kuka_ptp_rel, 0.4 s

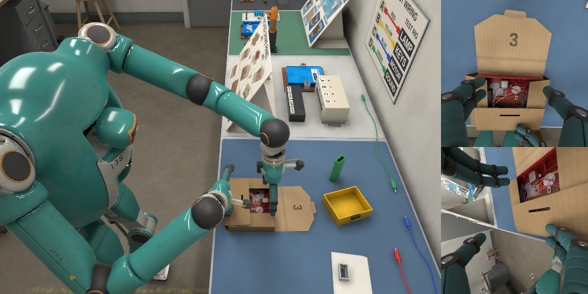R joints 35 22 -19 104 69 -79 136, 441 2 93, 9 79 -61, -3 -61 -79, 100, tips 0 -57 146, 12 59 146, -12 61 146. L joints 76 13 -43 56 54 -96 144, 562 6 72, 4 -5 -100, 14 -99 6, 96, tips 0 57 146, 12 -56 147, -12 -56 146. Torso joints 481. Base. Camera 534 -596 881, -13 69 -72, 99 15 -3

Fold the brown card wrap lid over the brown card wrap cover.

R: PTP_REL {A1 0.12, A2 -0.36, A3 -0.48, A4 -1.02, A5 -0.49, A6 -0.06, A7 0.72}
R: GRIP(101.6)
R: SET_index({index_x 0.0, index_y -2.5, index_z 0.6})
R: SET_middle({middle_x 0.0, middle_y -4.4, middle_z 1.2})
L: PTP_REL {A1 -1.12, A2 1.74, A3 1.95, A4 0.74, A5 0.25, A6 3.01, A7 -1.33}
L: GRIP(95.7)
